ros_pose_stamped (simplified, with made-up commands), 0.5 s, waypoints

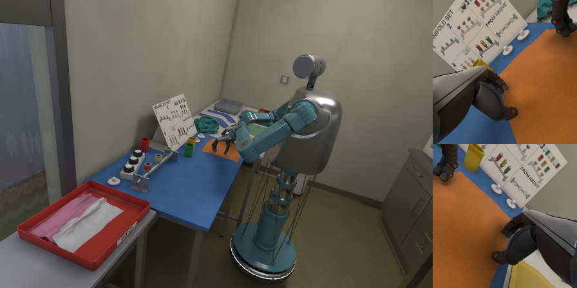R 448 -160 26, 1 0 -100, 100 2 1, 48, tips 15 15 124, 21 78 125, 4 78 125. L 444 37 26, 1 0 -100, -100 -2 -1, 47, tips 15 -16 124, 21 -78 126, 4 -78 125. Base. Camera 120 1441 724, 23 -88 -41, -93 -32 17
right_pose: {position: {x: 0.4475, y: -0.1599, z: 0.0265}, orientation: {x: 0.700, y: 0.714, z: 0.004, w: 0.005}}
right_gripper: {position: 0.0479}
right_thumb: {thumb_x: 0.0152, thumb_y: 0.0154, thumb_z: 0.1240}
right_index: {index_x: 0.0209, index_y: 0.0782, index_z: 0.1249}
right_middle: {middle_x: 0.0040, middle_y: 0.0784, middle_z: 0.1252}
left_pose: {position: {x: 0.4438, y: 0.0369, z: 0.0263}, orientation: {x: -0.714, y: 0.700, z: -0.004, w: 0.005}}
left_gripper: {position: 0.0474}
left_thumb: {thumb_x: 0.0145, thumb_y: -0.0157, thumb_z: 0.1239}
left_index: {index_x: 0.0208, index_y: -0.0783, index_z: 0.1256}
left_middle: {middle_x: 0.0038, middle_y: -0.0780, middle_z: 0.1251}
base: {forward: 0.0000, left: 0.0000, turn_left: 0.000}

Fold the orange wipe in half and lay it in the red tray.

right_pose: {position: {x: 0.4470, y: -0.1594, z: 0.0133}, orientation: {x: 0.700, y: 0.714, z: 0.004, w: 0.005}}
right_gripper: {position: 0.0480}
right_thumb: {thumb_x: 0.0154, thumb_y: 0.0153, thumb_z: 0.1239}
right_index: {index_x: 0.0209, index_y: 0.0784, index_z: 0.1249}
right_middle: {middle_x: 0.0040, middle_y: 0.0783, middle_z: 0.1257}
left_pose: {position: {x: 0.4437, y: 0.0370, z: 0.0134}, orientation: {x: -0.714, y: 0.700, z: -0.005, w: 0.005}}
left_gripper: {position: 0.0476}
left_thumb: {thumb_x: 0.0146, thumb_y: -0.0154, thumb_z: 0.1239}
left_index: {index_x: 0.0213, index_y: -0.0788, index_z: 0.1252}
left_middle: {middle_x: 0.0038, middle_y: -0.0789, middle_z: 0.1252}
base: {forward: 0.0000, left: -0.0006, turn_left: 0.000}
